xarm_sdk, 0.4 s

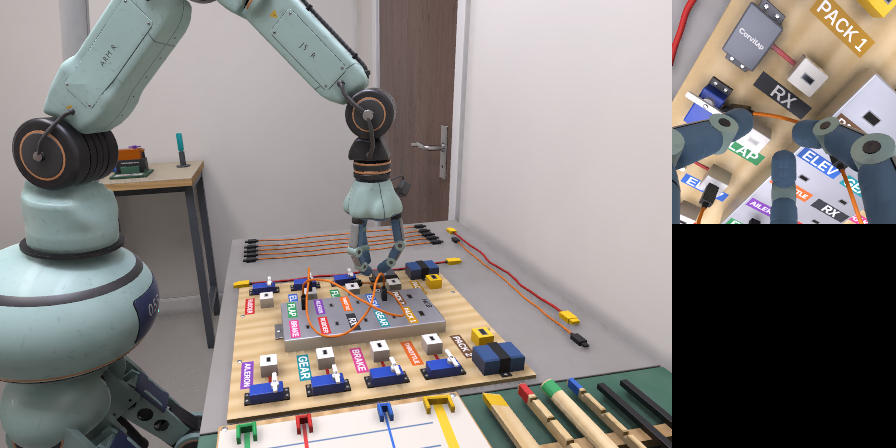R 470 -156 64, 0 0 -100, 14 -99 0, 26, tips 0 -32 147, 13 8 146, -14 8 146. Base. Camera 302 -831 367, 15 94 -31, 98 -17 -4
arm.set_servo_cartesian([469.7, -155.6, 64.0, -180.0, 0.2, 8.2])
arm.set_gripper_position(154)
arm.move_thumb(0.0, -32.0, 146.5)
arm.move_index(12.8, 7.8, 146.4)
arm.move_middle(-13.6, 7.7, 146.3)
base.move(0.0, 0.0, 0.0)

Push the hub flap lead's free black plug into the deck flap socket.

arm.set_servo_cartesian([473.8, -156.6, 52.5, -179.9, 0.0, 4.1])
arm.move_thumb(0.0, -31.4, 146.1)
arm.move_index(13.3, 8.2, 146.3)
arm.move_middle(-13.6, 7.8, 146.3)
base.move(0.1, 0.0, 0.0)
